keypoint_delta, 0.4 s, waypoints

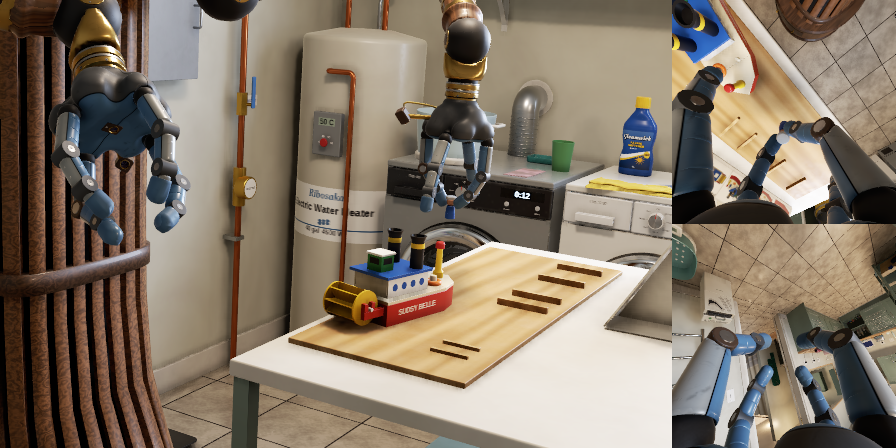R -200 219 1010, 34 67 -66, 65 -68 -35, 56, tips 0 -38 179, 38 0 179, 0 38 179, -38 0 179. L 227 329 1761, -3 100 -5, -89 -1 46, 10, tips 0 13 178, 115 0 177, 0 -16 178, -129 0 171. Base. Camera 498, 1 22 98, 100 -6 0

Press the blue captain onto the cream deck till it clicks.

R500500500503497498497503502i500500500m500500500r500500500 L454480410506500502478500498t500486492i500500500m500520488r500500500 B500500500
